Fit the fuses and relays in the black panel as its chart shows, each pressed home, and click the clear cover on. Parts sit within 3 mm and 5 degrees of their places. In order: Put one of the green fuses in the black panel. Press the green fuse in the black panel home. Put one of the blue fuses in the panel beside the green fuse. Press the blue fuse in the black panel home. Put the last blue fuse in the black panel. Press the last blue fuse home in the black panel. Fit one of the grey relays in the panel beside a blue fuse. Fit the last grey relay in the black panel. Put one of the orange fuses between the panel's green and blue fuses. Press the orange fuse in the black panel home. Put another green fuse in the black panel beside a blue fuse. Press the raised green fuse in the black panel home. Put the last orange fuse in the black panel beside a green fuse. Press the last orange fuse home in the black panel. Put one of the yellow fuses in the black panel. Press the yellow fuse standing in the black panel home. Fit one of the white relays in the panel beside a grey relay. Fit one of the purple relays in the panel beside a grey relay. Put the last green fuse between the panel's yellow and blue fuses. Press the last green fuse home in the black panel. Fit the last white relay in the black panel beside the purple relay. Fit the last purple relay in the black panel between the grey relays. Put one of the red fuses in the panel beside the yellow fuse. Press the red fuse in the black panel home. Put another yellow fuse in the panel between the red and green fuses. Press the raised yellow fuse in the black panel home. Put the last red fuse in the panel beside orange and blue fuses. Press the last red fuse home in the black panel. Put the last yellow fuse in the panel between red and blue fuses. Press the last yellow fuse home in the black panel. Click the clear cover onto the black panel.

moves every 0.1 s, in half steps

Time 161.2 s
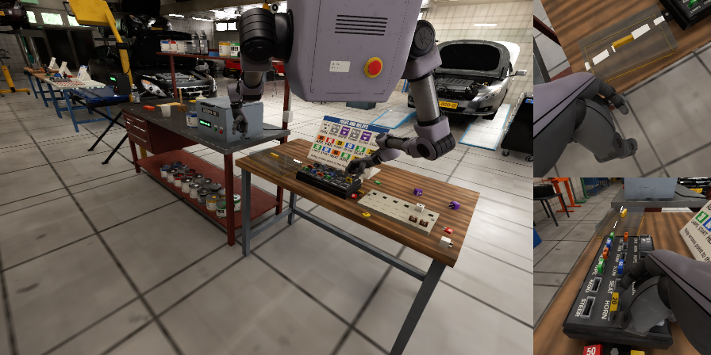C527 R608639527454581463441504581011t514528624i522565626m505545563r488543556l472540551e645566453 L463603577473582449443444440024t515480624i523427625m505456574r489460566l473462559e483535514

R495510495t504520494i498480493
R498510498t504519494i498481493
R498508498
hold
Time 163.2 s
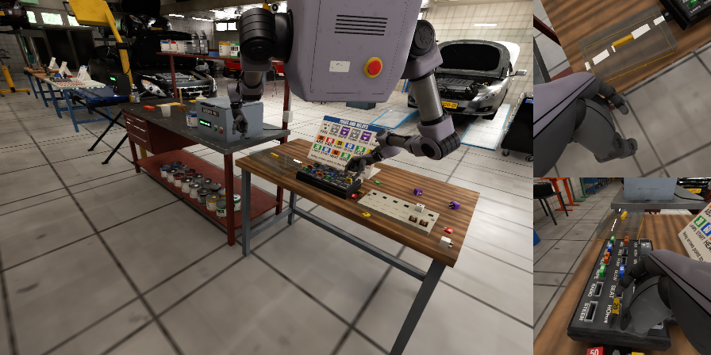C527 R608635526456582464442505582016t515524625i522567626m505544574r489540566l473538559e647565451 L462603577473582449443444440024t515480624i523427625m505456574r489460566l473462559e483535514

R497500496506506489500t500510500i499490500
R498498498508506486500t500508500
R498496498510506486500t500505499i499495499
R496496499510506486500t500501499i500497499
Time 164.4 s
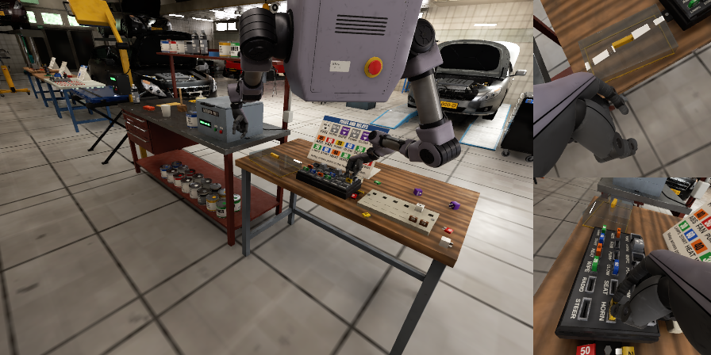C527 R607636527473594478451506587000t516536624i521554625m505544574r489540566l473537560e640567439 L463603577473582449443444440024t515480624i523427625m505456574r489460566l473462559e483535514

R497520496
R497520496i500504501
R499518494i500504501
hold
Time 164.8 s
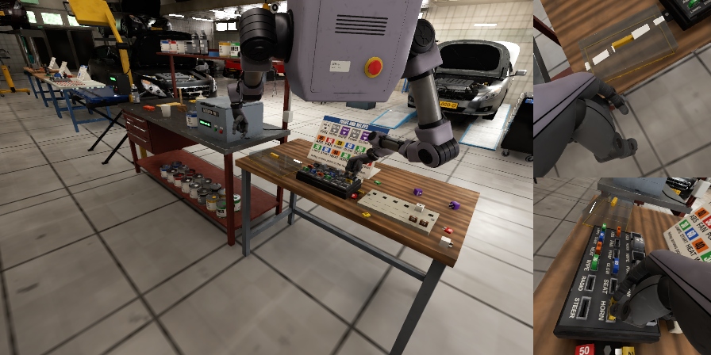C527 R607637527473594478451506587000t517537625i521556625m505544574r489540567l473537560e639568440 L463603577473582449443444440024t515480624i523427625m505456574r489460566l473462559e483535514

Rt496499500
Ri500502501
R497514493t496497500i501504501
R497508493t495492500i501508501
R499498494t495488500i501513501
R499484496t496482500i502518500
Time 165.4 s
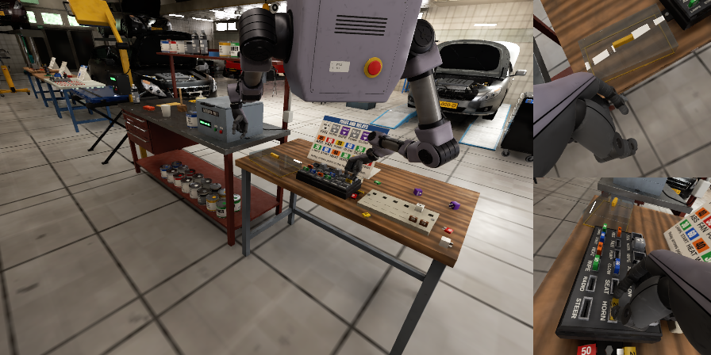C527 R607636526473594478451506587007t513532624i522564626m505544574r489540567l473537560e639567439 L462603577473582449443444440024t515480624i523427625m505456574r489460566l473462559e483535514

R505470495502496500500t500485500i501511500
R530476478502474491500t502493500i500505499
R557490459503450483500t503499500
R577498447504434481500i500499500
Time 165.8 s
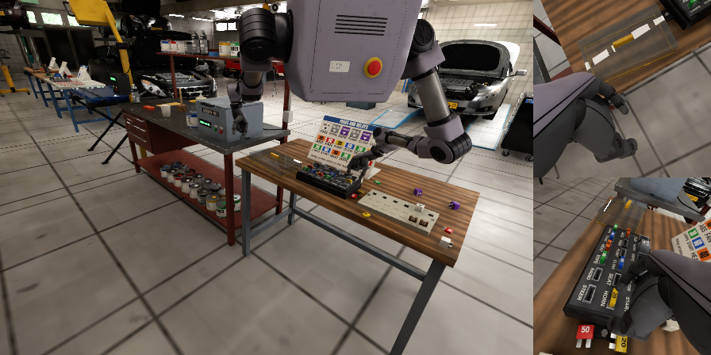C527 R614632521484596476436509576025t514519624i523574625m505544574r489540567l473537560e649562439 L462603577473582449443444440024t515480624i523427625m505456574r489460566l473462559e483535514

R586500437505426483500
R593502431504422489500
R596502429505420495500
R600500428506420501500
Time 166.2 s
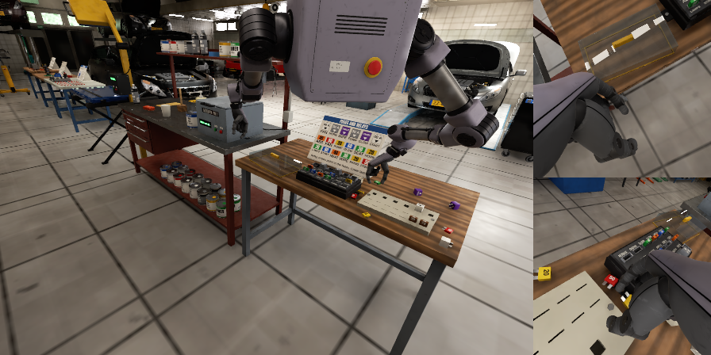C527 R634632507507597478405513529024t515520624i523573626m505544574r489540567l473537560e666547441 L462603577473582449443444440024t515480624i523427625m505456574r489460566l473462559e483535514

R602500428507422505500
R599502430508428509500
R597502431507430515500
R597500433508432519500
